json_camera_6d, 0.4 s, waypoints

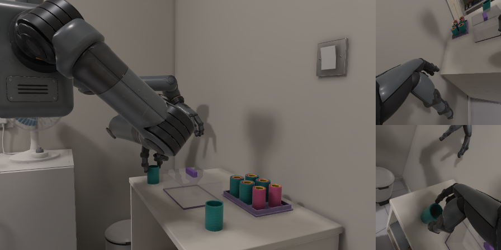R -121 149 1044, -1 99 11, 64 -7 76, 35, tips 17 10 124, 26 79 125, 6 44 75, -13 40 66. L -6 33 1304, -1 99 11, -86 -7 50, 96, tips 17 13 122, 29 -106 123, 6 -107 125, -18 -107 121. Camera 319, 1 -99 -10
{"right": {"position": [-0.121, 0.149, 1.044], "rotation": [-0.764, -0.077, 0.640, 0.645, -0.074, 0.761], "gripper": 0.035, "thumb": [0.017, 0.010, 0.124], "index": [0.026, 0.079, 0.125], "middle": [0.006, 0.044, 0.075], "ring": [-0.013, 0.040, 0.066]}, "left": {"position": [-0.006, 0.033, 1.304], "rotation": [-0.509, 0.085, -0.857, -0.861, -0.067, 0.505], "gripper": 0.096, "thumb": [0.017, 0.013, 0.122], "index": [0.029, -0.106, 0.123], "middle": [0.006, -0.107, 0.125], "ring": [-0.018, -0.107, 0.121]}}

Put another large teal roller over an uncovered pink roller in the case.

{"right": {"position": [-0.122, 0.150, 1.045], "rotation": [-0.765, -0.077, 0.640, 0.644, -0.074, 0.761], "gripper": 0.025, "thumb": [0.016, 0.016, 0.124], "index": [0.025, 0.070, 0.125], "middle": [0.006, 0.044, 0.074], "ring": [-0.013, 0.041, 0.066]}, "left": {"position": [-0.006, 0.033, 1.304], "rotation": [-0.509, 0.085, -0.857, -0.861, -0.067, 0.505], "gripper": 0.096, "thumb": [0.017, 0.013, 0.122], "index": [0.029, -0.106, 0.124], "middle": [0.006, -0.107, 0.125], "ring": [-0.018, -0.107, 0.121]}}
